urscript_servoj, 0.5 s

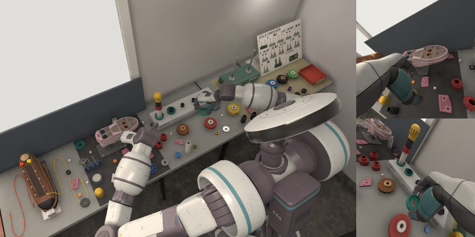R joints 57 51 -55 115 41 -62 31, 649 -163 127, 0 0 -100, 90 43 0, 49, tips 21 23 153, 34 92 155, 9 91 154. L joints 40 53 -34 124 20 -93 80, 615 320 162, 6 -4 -100, -81 -59 -2, 65, tips 21 -15 153, 33 -101 155, 9 -101 155. Torso joints 511. Base. Camera -110 476 1403, 50 -30 -81, -51 -86 1
servoj([0.9904, 0.8903, -0.9512, 2.0091, 0.7198, -1.0875, 0.5462]) # right
rq_move(151) # right
set_thumb([0.021, 0.023, 0.153]) # right
set_index([0.034, 0.092, 0.155]) # right
set_middle([0.009, 0.091, 0.154]) # right
servoj([0.7004, 0.9318, -0.5964, 2.1719, 0.3447, -1.6274, 1.4013]) # left
rq_move(116) # left
set_thumb([0.021, -0.015, 0.153]) # left
set_index([0.033, -0.101, 0.155]) # left
set_middle([0.009, -0.101, 0.155]) # left
set_torso([0.511])
set_base([0.000, 0.000, 0.0000])

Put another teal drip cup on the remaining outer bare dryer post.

servoj([1.0526, 0.7446, -0.9207, 1.8129, 0.5521, -1.2335, 0.7934]) # right
rq_move(182) # right
set_thumb([0.023, 0.047, 0.148]) # right
set_index([0.033, 0.080, 0.152]) # right
set_middle([0.009, 0.080, 0.151]) # right
servoj([0.6911, 1.0023, -0.4889, 1.9781, 0.4154, -1.5216, 1.3984]) # left
set_thumb([0.021, -0.016, 0.153]) # left
set_index([0.034, -0.102, 0.155]) # left
set_base([0.000, 0.000, 0.0003])
